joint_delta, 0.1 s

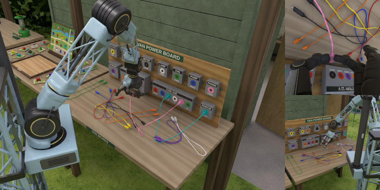R joints -1 37 38 117 -27 23 -85, 569 374 127, 6 26 -96, -77 63 12, 7, tips 0 -18 157, 30 101 173, 0 12 160, -30 91 178. Torso joints 533. Base. Camera 178 -888 985, 29 79 -54, 94 -34 1

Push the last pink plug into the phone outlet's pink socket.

R586496521480648547336493t500521486i500492504m500467474r500503499 B500500500
